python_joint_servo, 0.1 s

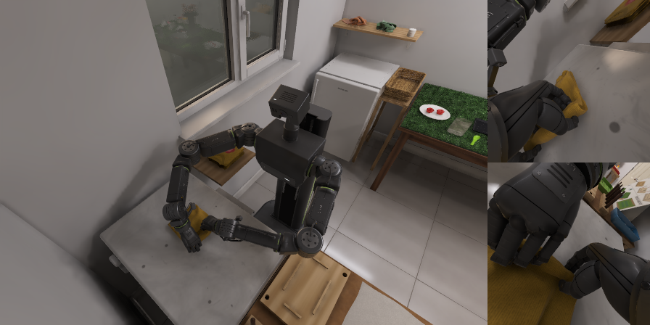R joints 92 31 -99 72 -67 63 135, 586 -113 866, -3 -18 -98, 16 97 -18, 19, tips 13 26 103, 17 56 104, 3 60 104, -11 58 103, -24 59 92. L joints 78 19 -85 88 100 -47 -30, 488 -103 867, 0 -19 -98, 0 98 -19, 17, tips 13 -28 103, 18 -56 105, 3 -59 105, -11 -57 103, -23 -58 92. Torso joints 625. Base. Camera 791 364 1843, -52 -45 -72, -63 77 -3
right.servo_j([1.608, 0.544, -1.722, 1.265, -1.177, 1.108, 2.350])
right.gripper.move(0.019)
right.move_thumb(0.013, 0.026, 0.103)
right.move_index(0.017, 0.056, 0.104)
right.move_middle(0.003, 0.060, 0.104)
right.move_ring(-0.011, 0.058, 0.103)
right.move_little(-0.024, 0.059, 0.092)
left.servo_j([1.359, 0.340, -1.478, 1.542, 1.745, -0.825, -0.526])
left.gripper.move(0.017)
left.move_thumb(0.013, -0.028, 0.103)
left.move_index(0.018, -0.056, 0.105)
left.move_middle(0.003, -0.059, 0.105)
left.move_ring(-0.011, -0.057, 0.103)
left.move_little(-0.023, -0.058, 0.092)
torso.move(0.625)
base.move(0.000, 0.000, 0.000)

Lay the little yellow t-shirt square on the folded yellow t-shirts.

right.servo_j([1.609, 0.541, -1.726, 1.258, -1.178, 1.115, 2.350])
right.gripper.move(0.007)
right.move_thumb(0.014, 0.034, 0.101)
right.move_index(0.017, 0.050, 0.103)
right.move_middle(0.003, 0.056, 0.104)
right.move_ring(-0.011, 0.054, 0.103)
right.move_little(-0.024, 0.056, 0.092)
left.servo_j([1.354, 0.339, -1.475, 1.541, 1.746, -0.820, -0.530])
left.gripper.move(0.000)
left.move_thumb(0.014, -0.035, 0.100)
left.move_index(0.018, -0.050, 0.103)
left.move_middle(0.003, -0.055, 0.104)
left.move_ring(-0.011, -0.054, 0.102)
left.move_little(-0.023, -0.056, 0.092)
